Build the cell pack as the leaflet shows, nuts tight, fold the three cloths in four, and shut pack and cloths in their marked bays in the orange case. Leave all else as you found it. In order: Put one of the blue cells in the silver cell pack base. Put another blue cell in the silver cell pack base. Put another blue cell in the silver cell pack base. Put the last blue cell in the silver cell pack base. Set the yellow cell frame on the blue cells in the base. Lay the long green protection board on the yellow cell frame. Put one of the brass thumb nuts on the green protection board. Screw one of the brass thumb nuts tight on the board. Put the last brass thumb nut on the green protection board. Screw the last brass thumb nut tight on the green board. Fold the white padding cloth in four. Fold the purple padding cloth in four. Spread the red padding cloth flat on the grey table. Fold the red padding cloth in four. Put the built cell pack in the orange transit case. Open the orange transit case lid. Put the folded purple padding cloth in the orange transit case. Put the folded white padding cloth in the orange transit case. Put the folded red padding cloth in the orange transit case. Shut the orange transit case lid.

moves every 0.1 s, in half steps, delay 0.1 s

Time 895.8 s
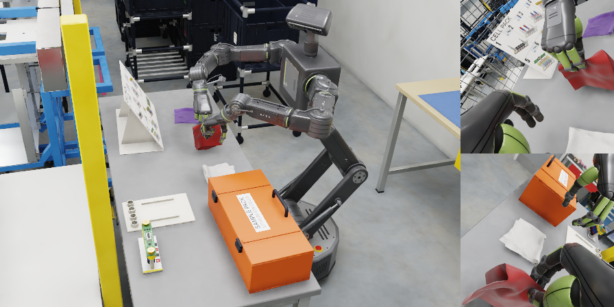C534 R481784725500600501524501403000t516543623i523558624m507557624r490543556l478542551e494741820 L492770680496600502586504450044t515483624i524423625m506424625r490460566l478461559e584728640

hold
hold
hold
hold
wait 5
R500500506
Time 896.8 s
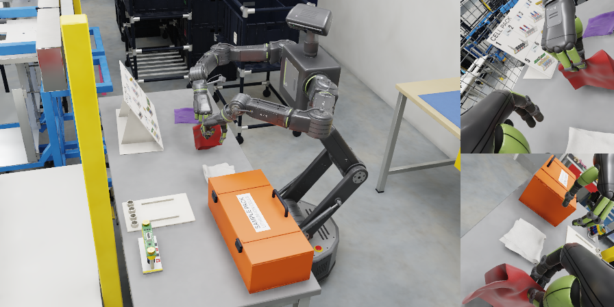C534 R481784725500600501524501403000t516543623i523558624m507557624r490543556l478542551e494741820 L492770680496600502586504450044t515483624i524423625m506424625r490460566l478461559e584728640

R499504511498502499500
R499508517496502499500
R497514524494502500500
R495516526493502498500
R494516529493502498500
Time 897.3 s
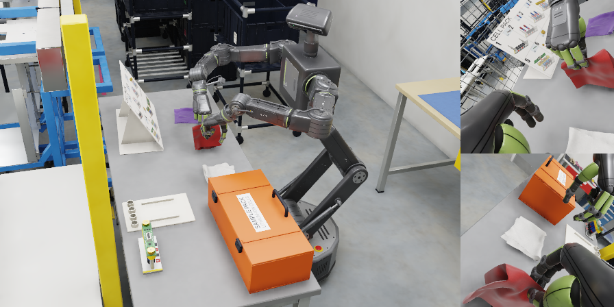C534 R480787729500600497522497403000t516543623i523558625m507557624r490543556l478542551e495743824 L492770680496600502586504450044t515483624i524423625m506424625r490460566l478461559e584728640

R494514529493500498500
R493512531493500498500e505514532
R493512533493502498500e507512536
R495512533494502500500e506510534
R495512533493500498500
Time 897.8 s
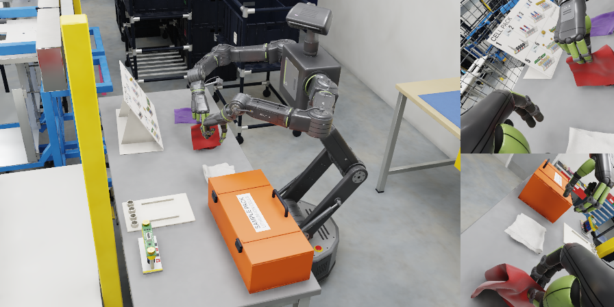C534 R478791736502600491521491403000t516543623i523558625m507557624r490543556l478542551e496748833 L492770680496600502586504450044t515483624i524423625m506424625r490460566l478461559e584728640

R493508533493500498500
R493510531493502498500
R493510531491502498500
R493510533491500498500
R493510533491500498500
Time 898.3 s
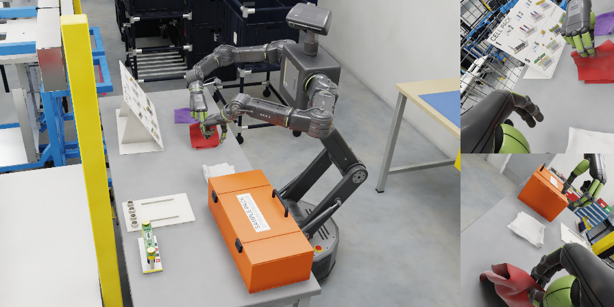C534 R476794745504599484520483403000t516543623i523558625m507557624r490543556l478542551e498752842 L492770680496600502586504450044t515483624i524423625m506424625r490460566l478461559e584728640

R495512531491500498500
R495514531491500498500
R493514531491500498500
R495516531491500497500
R495516531491500497500
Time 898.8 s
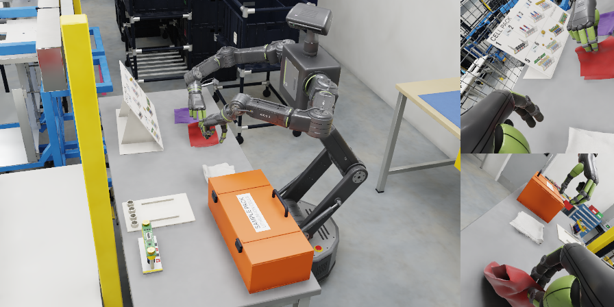C534 R474798752505597475520475405000t516543623i523558625m507557624r490543556l478542551e502758850 L492770680496600502586504450044t515483624i524423625m506424625r490460566l478461559e584728640

R493516531491500498500
R494516529489500499500
R495518526489500497500
R495520526491500498500
R495522525491500498500
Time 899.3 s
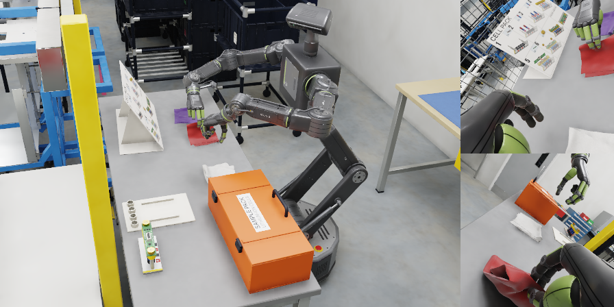C534 R472804760507594466519465408000t516543623i523558625m507557624r490543556l478542551e507764856 L492770680496600502586504450044t515483624i524423625m506424625r490460566l478461559e584728640

R495522525491500497500
R495522525491500498500e511514509
R495520525491500498500e511512509
R496520522491500498500e510514505
R498514515494500500500
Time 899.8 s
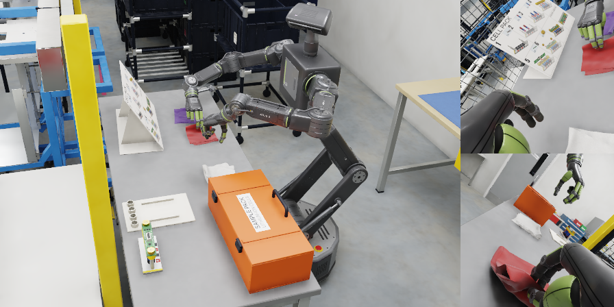C534 R470810766509590458518457412000t516543623i523558625m507557624r490543556l478542551e511768859 L492770680496600502586504450044t515483624i524423625m506424625r490460566l478461559e584728640

R499508511
hold
hold
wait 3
R502498499
hold
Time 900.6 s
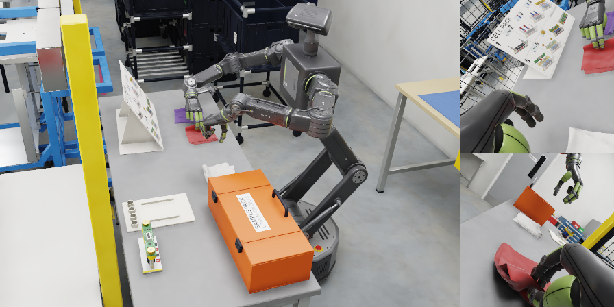C534 R470812767509590456518455412000t516543623i523558625m507557624r490543556l478542551e512770860 L492770680496600502586504450044t515483624i524423625m506424625r490460566l478461559e584728640

R502498501
hold
R502498501
hold
R501498504t501510496i499493498m499494498r500499502l500499501
R502496506t500497500i500499500m499501500r500496504l501498505
R500494506t499489502i500504501m500505501r500498508
R500494506t499487502i500506501m500507501r500499507l500499504
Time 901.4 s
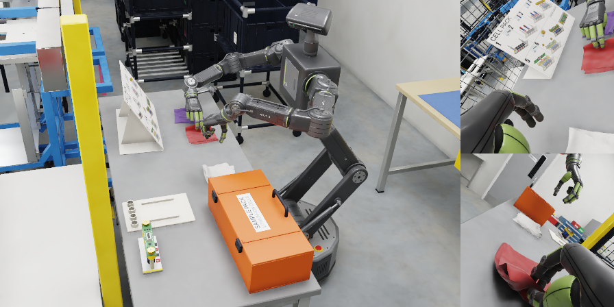C534 R470811768509590456518455412002t516541623i523558625m506557624r490540559l479540554e512770860 L492770680496600502586504450044t515483624i524423625m506424625r490460566l478461559e584728640

R500494506t499486501i500509501m500509501
R500496506t500493500i500504500m500505500r500500502l500500502
R500496506t500492500i500507500m500507500r500500502
R500496508t500496500i500504500m500504500r500500501l500500502
R502494506t500493500i500507500m500507500l500500502
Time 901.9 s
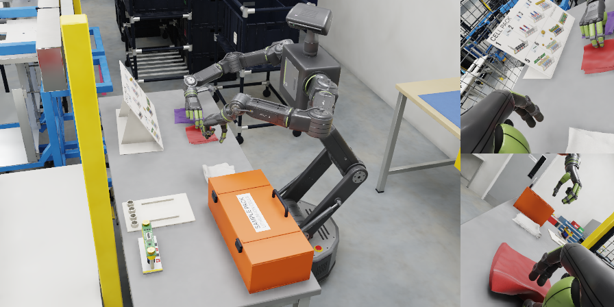C534 R470811769509590456518455412028t515525624i523568626m506568625r490540566l479539558e512769861 L492770680496600502586504450044t515483624i524423625m506424625r490460566l478461559e584728640

R502494506
hold
R501498502
hold
hold
R500492506502500499500i500501500m500501500 L501496502
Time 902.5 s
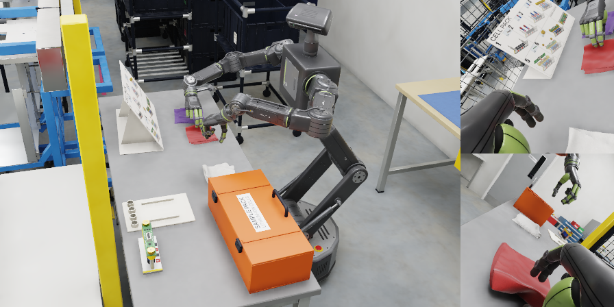C534 R469810770509590456518455412039t515520624i523574626m506574625r490540566l478539559e512769862 L492770680496600502586504450044t515483624i524423625m506424625r490460566l478461559e584728640

R499484511506500500500t500498500i500502500m500502500 L501492502500498500500
R498474515511502503500 L499488502500494500500
R497464518516506504500i500502500 L497484503500492500500
R498454513520512502500 L495480504501490502500
R500450508521518500500 L493476504501488502500
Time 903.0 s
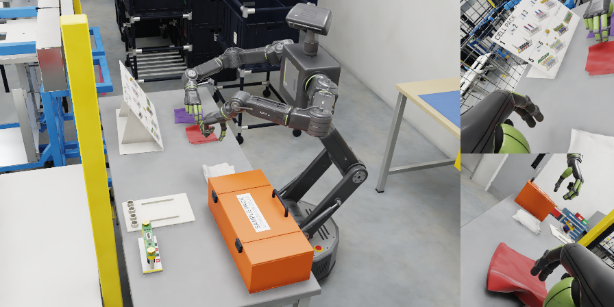C534 R468804774506594465516465408043t515518624i524576626m506576625r490540566l478539559e512764864 L491768680496600502589504454044t515483624i524423625m506424625r490460566l478461559e584727640

R502448499519520501500 L491472505501486502500
R500448494517522501500t500499500m500501500e489452505 L489470503499482502500
R502450491516524499500 L490470503501484502500
R502450493516526499500 L493474504501486502500
R502454493515522502500 L493478504501488502500
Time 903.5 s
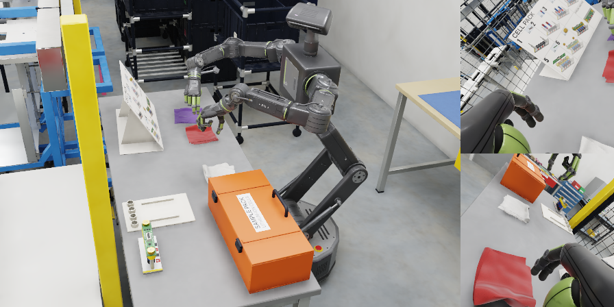C534 R468791773501598482495482402044t515517624i524576626m506577625r490540566l478539559e510751867 L488761681494600502594506467044t515483624i524423625m506424625r490460566l478461559e582724641

R502462493513518500500 L495482504501492502500
R503472495508514500500 L498488501500494500500
R503482497504508501500 L501494502500496500500
L501496502
hold
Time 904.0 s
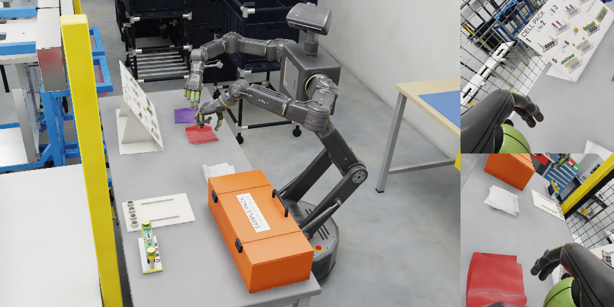C534 R468783772499600491482491402044t514517624i524576626m506577625r490540566l478539559e508745866 L486758681493600502596507473044t515483624i524423625m506424625r490460566l478461559e581722641

R502498501500500500500
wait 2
B501504500
B503511500
B506520499
B508527499
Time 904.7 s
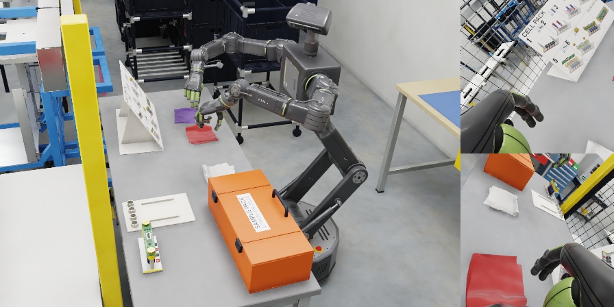C534 R468783771499600491482491402044t514517624i524576626m506577625r490540566l478539559e508744864 L486757680493600501596507473044t515483624i524423625m506424625r490460566l478461559e581722639

B510534499
B512541499
B514547499
B515552499
B516556499
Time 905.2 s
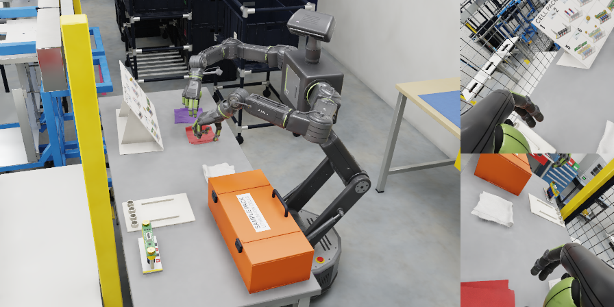C534 R467783750499600491482491402044t514517624i524576626m506577625r490540566l478539559e507744843 L485758659493600502596507473044t515483624i524423625m506424625r490460566l478461559e580723618

B517559499
B518560499
B518562498
B518562498
B518562498
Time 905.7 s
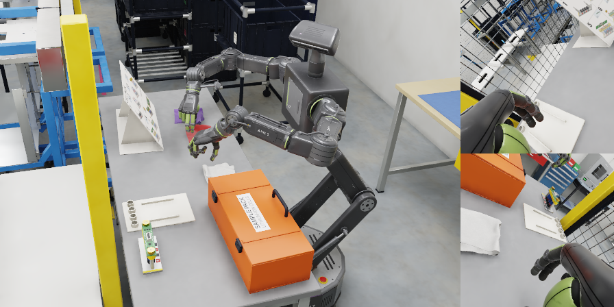C534 R466783716499600491481491402044t514517624i524576626m506577625r490540566l478539559e507744810 L484758625493600502596507473044t515483624i524423625m506424625r490460566l478461559e578722584

B517560499
B516557499
B516553499
B514547499
B512542499
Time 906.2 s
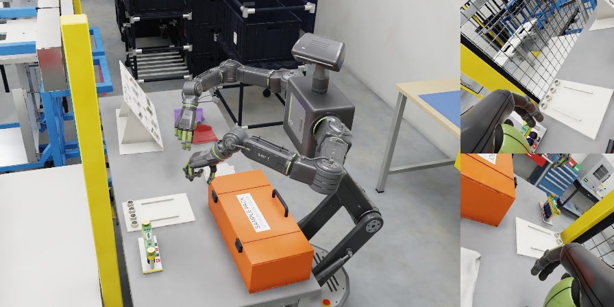C534 R465783682498600491481491402044t514517624i524576626m506577625r490540566l478539559e506744776 L482758591493600502596507472044t515483624i524423625m506424625r490460566l478461559e576722551

B511535499
B509529499
R501498504 B506521499
B504514499
hold
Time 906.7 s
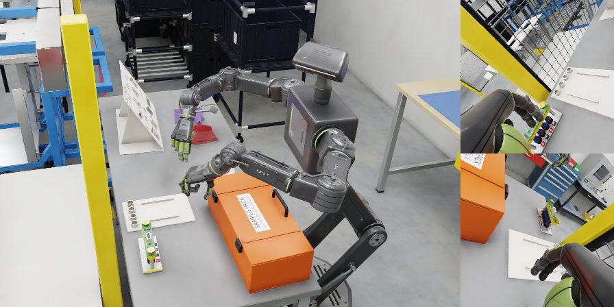C534 R464783664498600491480491402044t514517624i524576626m506577625r490540566l478539559e506744758 L481758573493600502596507472044t515483624i524423625m506424625r490460566l478461559e575722532

hold
hold
R501498502
hold
hold
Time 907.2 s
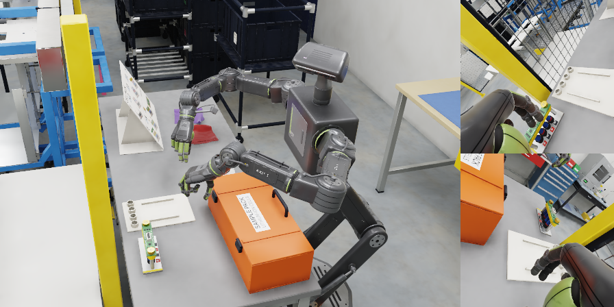C534 R464783664498600491480491402044t514517624i524576626m506577625r490540566l478539559e505744756 L481757573493600502596507471044t515483624i524423625m506424625r490460566l478461559e574722530

hold
hold
hold
L494500502500498500500t500501500m500499500
L485506498500494500500i500499500
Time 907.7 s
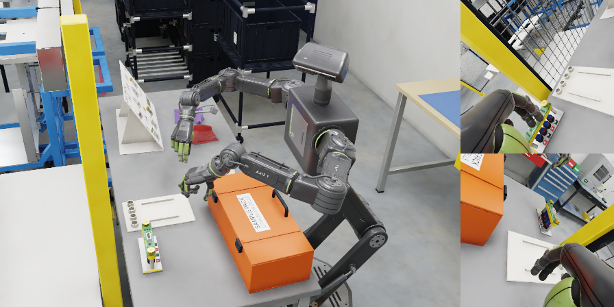C534 R464783663498600491480491402044t514517624i524576626m506577625r490540566l478539559e505744756 L481758572493600502596507472044t515483624i524423625m506424625r490460566l478461559e574722530

L471516494499488498500m500499500
L459522489499482498500t500502500i500498500m500498500
L444528488499478498500i500499500
L435532486499474498500i500498500
L433534485500472500500i500499500m500499500
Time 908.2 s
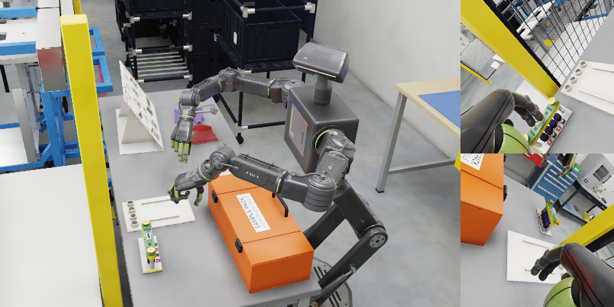C534 R464783663498600491480491402044t514517624i524576626m506577625r490540566l478539559e505744756 L471763570495600501599505485047t515484624i524422625m506422625r490460566l478461559e566723533

L431534485498472501500t500502500i500498500m500499500e441498533
L433536485498472499500i500499500m500499500
L435536484499474498500m500499500
L443544486499476498500
L450550488499478498500
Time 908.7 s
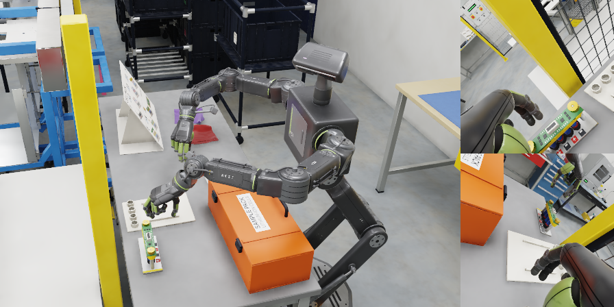C534 R464783663498600491480491402044t514517624i524576626m506577625r490540566l478539559e505744756 L451773565497600500599503510051t514486624i524420625m506420625r490460566l478461559e550724542

L464550492499484498500
L475546495499488498500
L486534496499492498500
L493520498
hold
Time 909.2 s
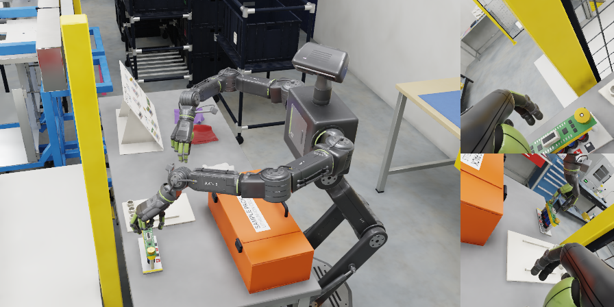C534 R464783663498600491480491402044t514517624i524576626m506577625r490540566l478539559e506744756 L441786563500600500597500524051t514486624i524420625m506420625r490460566l478461559e540730550

L502500499
hold
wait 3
L504498499
hold
hold
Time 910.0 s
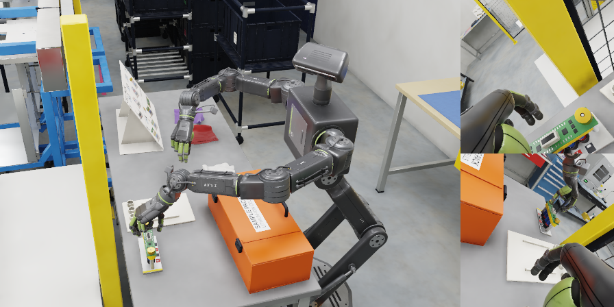C534 R464783663498600491480491402044t514517624i524576626m506577625r490540566l478539559e506744756 L441787563500600500597500525051t514486624i524420625m506420625r490460566l478461559e540731550

hold
L502498499
L502502499
L502506501t501499500
L502508501
L502508501
L502508501e494498506
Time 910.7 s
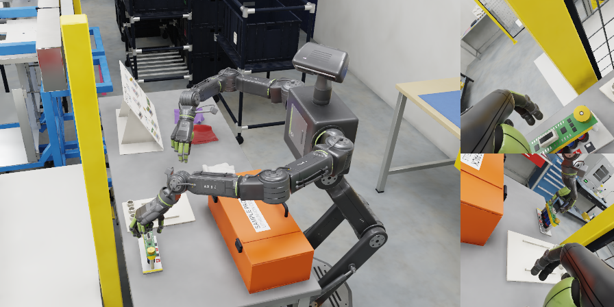C534 R464783663498600491480491402044t514517624i524576626m506577625r490540566l478539559e505744756 L441789562500600500597500524051t515486624i524420625m506420625r490460566l478461559e539732550

L504508501t500497500i500501500m500501500
L504508499t500491499i500504500m500504499r500500498l501500499
L502510499t500496500i500502500m500502500r500500499l501500500
L502510499t500502500i500500501r500501500
L502508501m500499501r500500501l500500501
